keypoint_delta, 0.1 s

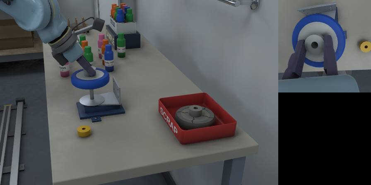R -125 311 778, 54 82 19, 33 0 -94, 31. Camera 435, 0 43 90, 100 0 0

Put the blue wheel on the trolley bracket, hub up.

R500501500510500471490500529
